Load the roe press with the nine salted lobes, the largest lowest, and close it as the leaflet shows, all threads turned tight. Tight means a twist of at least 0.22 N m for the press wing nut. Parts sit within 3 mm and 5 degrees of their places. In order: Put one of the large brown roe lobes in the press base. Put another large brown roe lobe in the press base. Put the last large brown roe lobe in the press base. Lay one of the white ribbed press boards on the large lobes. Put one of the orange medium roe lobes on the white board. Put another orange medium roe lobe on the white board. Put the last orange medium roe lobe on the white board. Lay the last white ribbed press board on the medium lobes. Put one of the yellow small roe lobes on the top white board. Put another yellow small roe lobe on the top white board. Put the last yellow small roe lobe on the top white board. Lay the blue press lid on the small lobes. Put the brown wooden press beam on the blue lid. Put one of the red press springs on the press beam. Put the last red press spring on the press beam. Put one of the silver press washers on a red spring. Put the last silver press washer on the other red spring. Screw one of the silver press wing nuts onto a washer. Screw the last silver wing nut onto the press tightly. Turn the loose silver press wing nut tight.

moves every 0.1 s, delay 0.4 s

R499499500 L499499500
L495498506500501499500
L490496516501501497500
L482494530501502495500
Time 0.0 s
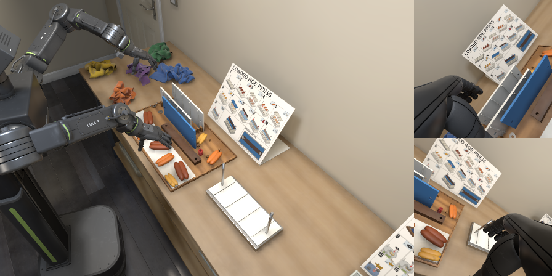C546 R454697436500600500595500531081t513490603i518589604m503590605r489590602l476588586e389631369 L431690541500600500405500469080t513510603i518411604m503410605r489410602l476412586e345647576

L475491544502503493500
L469489554502504492500
L466488561502505492500e443529522
L465489561502504492500
L467489559503504492500
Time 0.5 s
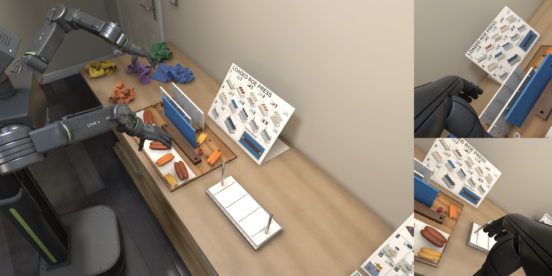C546 R454697435500600500595500531081t513490603i518589604m503590605r489590602l476588586e389631369 L428689546503600501404503471080t513510603i518411604m503410605r489410602l476412586e341649578

R499500499 L471491551503503493500
L477492541502503494500
L484494527501502496500
L491497514
hold
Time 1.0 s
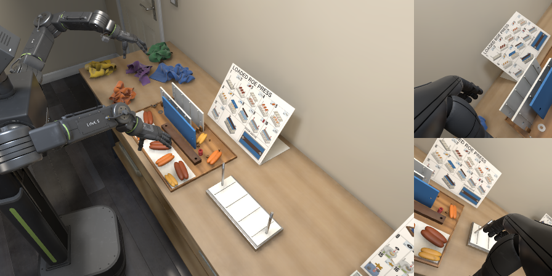C546 R454697436500600500595500531081t513490603i518589604m503590605r489590602l476588586e389631369 L416684570515599503404515477080t513510603i518411604m503410605r489410602l476412586e319660587

L498499501
hold
hold
L499499499
hold
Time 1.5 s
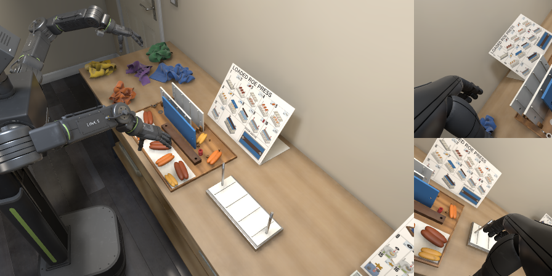C546 R454697436500600500595500531081t513490603i518589604m503590605r489590602l476588586e389631369 L411683579519598504404520479080t513510603i518411604m503410605r489410602l476412586e310668588

R498499499 L499499498
R498499498
L498498498
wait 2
L499499499
hold
R499499499
R499495499e501495501 L499495499e500493500
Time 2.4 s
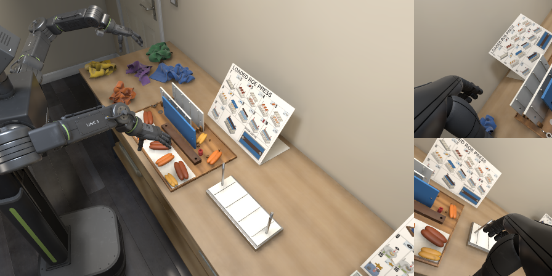C546 R453697435500600500595500531081t513490603i518589604m503590605r489590602l476588586e389631369 L411683579519598504404520479080t513510603i518411604m503410605r489410602l476412586e310668588

R499487499e501488501 L499487499e500486500
R499477499e500479501 L499477499e501477500
R499469499e499474501 L499469499e502472500
R499467499e499472500 L499467499e502470500
R499467499e500472500 L499467499e502470500
R499470500e501472501 L499470499e501471500
R499471500e501472501 L499471499e501472500
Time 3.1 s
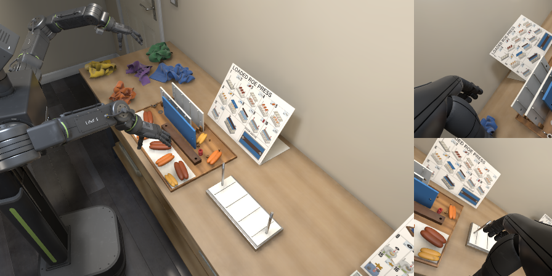C546 R453694435500600500595500531081t513490603i518589604m503590605r489590602l476588586e389628369 L411679579519598504404520479080t513510603i518411604m503410605r489410602l476412586e310664588

R499473500e501472501 L499472499e500472500
R499473499e501472501 L499472499e501472500
R499474499e502473501 L499474499e500473500
R499479499e503474501 L499479499e499475500
hold
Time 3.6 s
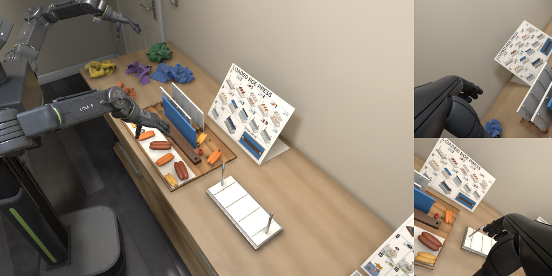C546 R454682435500600500595500531081t513490603i518589604m503590605r489590602l476588586e388617369 L411667578519598504404520479080t513510603i518411604m503410605r489410602l476412586e311653588

hold
hold
hold
B500500502
B500500511
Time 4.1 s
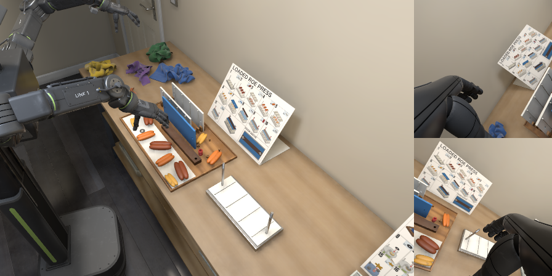C546 R454672436500600500595500531081t513490603i518589604m503590605r489590602l476588586e389607369 L411658578519598504404520479080t513510603i518411604m503410605r489410602l476412586e310643588

R498499499 B500500528
L498499500 B500500546
B500500559
B500500564
B500500562
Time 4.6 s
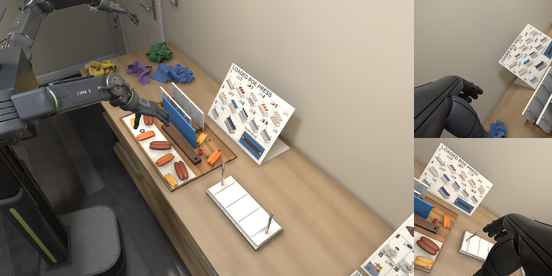C546 R454672438500600500595500533081t513490603i518589604m503590605r489590602l476588586e390606370 L409658580519598504405520477080t513510603i518411604m503410605r489410602l476412586e309642588

B500500554
B500500539
B500500520
B505499505
B515495500
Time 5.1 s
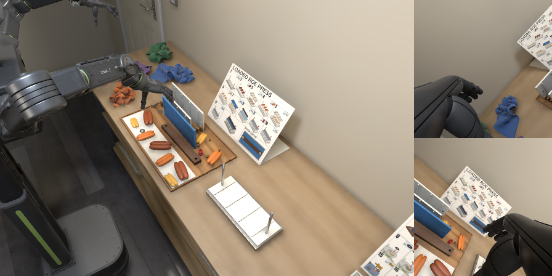C546 R455672467500600500586500551081t513490603i518589604m503590605r489590602l476588586e405606386 L381658597518598508411520458080t513510603i518411604m503410605r489410602l476412586e283642584

B528491499
B539488500
B547487499
B550486500
B548486500
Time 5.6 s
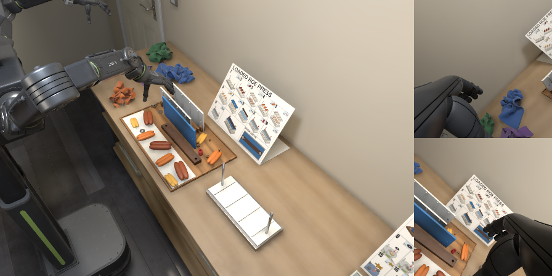C546 R456671475500600500583500556081t513490603i518589604m503590605r489590602l476588586e413606394 L376657601518598509414520453080t513510603i518411604m503410605r489410602l476412586e277642582

B542488500
B533491500
B521494500
hold
hold
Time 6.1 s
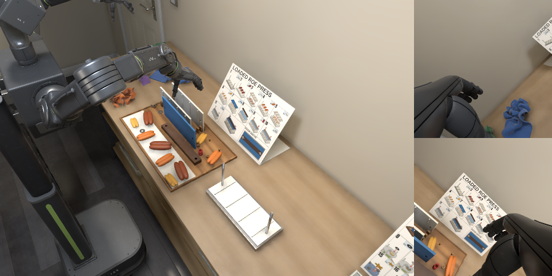C546 R483673484499600500583501556081t513490603i518589604m503590605r489590602l476588586e436606401 L403658609517598509414519453080t513510603i518411604m503410605r489410602l476412586e299642589

hold
hold
hold
hold
hold
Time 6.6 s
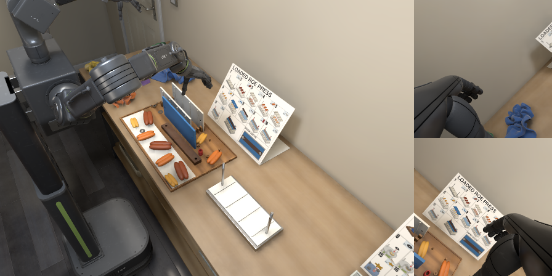C546 R488672485500600500583500556081t513490603i518589604m503590605r489590602l476588586e444606403 L408657611518598509414520453080t513510603i518411604m503410605r489410602l476412586e308643592

hold
hold
hold
Rr500497501
Ri501500500m501500500r500480500l501490505
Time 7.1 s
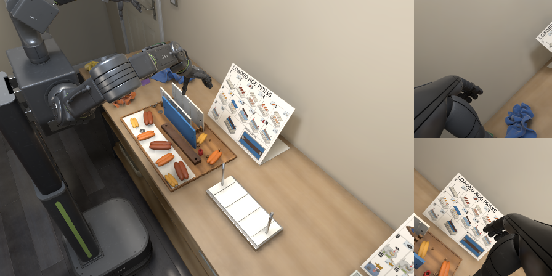C546 R489672485500600500583500556081t513490603i518589604m503590605r489590602l476588586e445606404 L409658611517598509414519453080t513510603i518411604m503410605r489410602l476412586e309642592

Ri502500500r501451484l504464503
Rm502500500r502450462l506447484
Rr502470458l504459462
Rl502483464
Rl500500480
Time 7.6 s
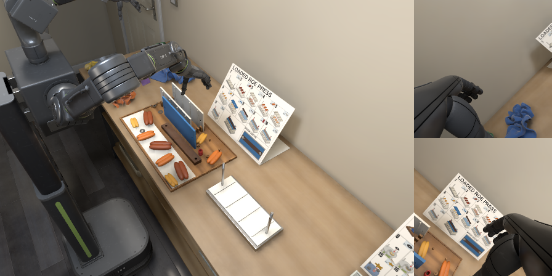C546 R488672485500600500583500556081t513490603i518589604m504590605r489575603l477581589e445606404 L408658611517598509414520453080t513510603i518411604m503410605r489410602l476412586e309642592

Rl501500496
R500499495t500504501i500493501m500496500r500500496l500501498
R499496482501499501500t500509501i500492501m500491500l500500498
R498500466503498503500i500493500m500488500
R497517452507496506500t500506500i500495500m500495500 L499499498
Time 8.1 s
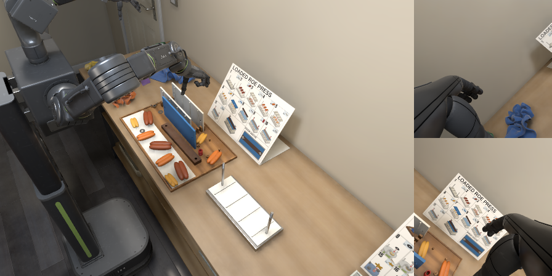C546 R488672485500600500583500556081t513489603i520589604m505590605r492533559l482533552e445606403 L408658611518598509414520453080t513510603i518411604m503410605r489410602l476412586e308642592

R497539446509495509500t500505500i500496500m500496500
R495560451509496510500t500509501i500495501m500496500
R493574462508498510500t500501500i500499500m500499500
R488581474505501507500t500499500m500499500
R483583484502504504500t500498500
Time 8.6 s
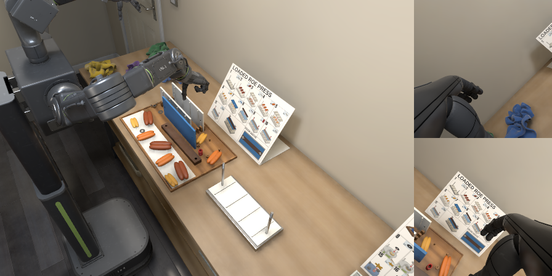C546 R488674475496600504582501558067t513499604i520579605m505579605r492533555l482533550e443612393 L408658611518598509414520453080t513510603i518411604m503410605r489410602l476412586e308642592

R478583491498508501500
R474582496495511498500
R472582500493513494500
R471580504491515492500
R471577508491516490500
